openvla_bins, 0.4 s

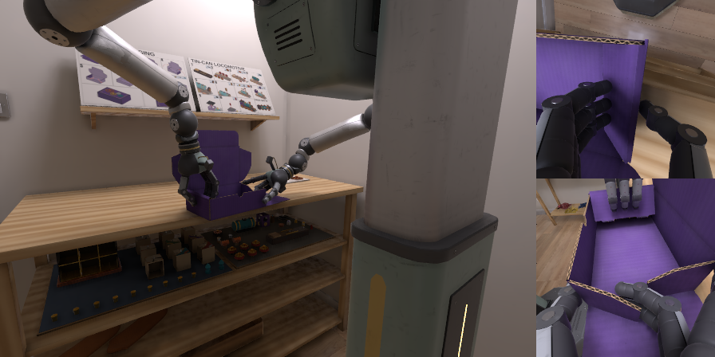R -45 62 939, -71 53 -47, -62 -15 77, 41, tips 0 -64 148, 23 99 132, 0 -5 137, -23 -4 136. L -210 62 810, 13 95 30, -72 29 -63, 31, tips 0 24 145, 23 -25 147, 0 -25 146, -23 -25 147. Base. Camera 1059, 1 -98 -18

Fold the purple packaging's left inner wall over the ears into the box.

128 128 128 128 128 128 75 128 128 128 128 128 128 128 128 128 128 128 128 128 142 131 123 127 133 61 128 129 128 128 128 128 128 128 128 128 128 128 128 128 128
